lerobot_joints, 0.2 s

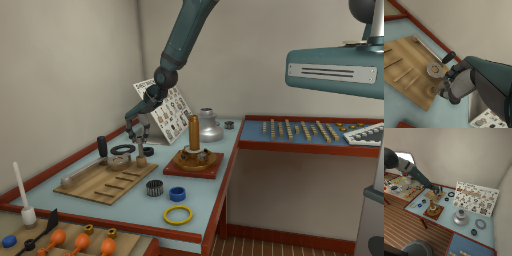R joints -41 64 86 -7 0, 536 436 114, 0 0 -100, 75 66 0, 22, tips 15 25 124, 22 62 126, 4 63 125. Torso joints 814. Base. Camera -300 659 408, 85 -44 -30, -47 -88 -4
{"j1.pos": -41.1, "j2.pos": 64.4, "j3.pos": 85.6, "j4.pos": -6.9, "j5.pos": -0.1, "grip.pos": 23, "thumb_x.pos": 14.7, "thumb_y.pos": 25.0, "thumb_z.pos": 124.1, "index_x.pos": 21.9, "index_y.pos": 61.6, "index_z.pos": 126.1, "middle_x.pos": 3.8, "middle_y.pos": 62.8, "middle_z.pos": 125.2, "t1.pos": 814.4, "forward.pos": 0.0, "left.pos": 0.0, "turn_left.pos": 0.0}

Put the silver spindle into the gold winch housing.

{"j1.pos": -41.1, "j2.pos": 63.2, "j3.pos": 86.4, "j4.pos": -6.5, "j5.pos": -0.1, "grip.pos": 8, "thumb_x.pos": 16.7, "thumb_y.pos": 38.0, "thumb_z.pos": 121.1, "index_x.pos": 20.9, "index_y.pos": 50.9, "index_z.pos": 122.9, "middle_x.pos": 4.8, "middle_y.pos": 58.8, "middle_z.pos": 123.2, "t1.pos": 814.4, "forward.pos": -0.2, "left.pos": 0.0, "turn_left.pos": 0.0}
